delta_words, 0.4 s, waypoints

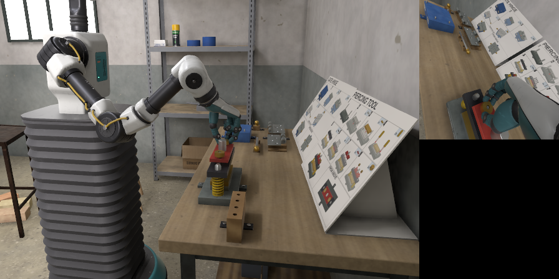R 39 278 936, 0 100 0, 87 0 50, 17, tips 14 33 123, 25 65 125, 6 66 125, -10 40 61, -21 40 55. Base. Camera 411, 0 28 96, 100 1 0

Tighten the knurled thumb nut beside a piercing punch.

R right 1 away 1 cw 14 close 15t507531486i497485495m499484494r500501496l500501497 B500500500
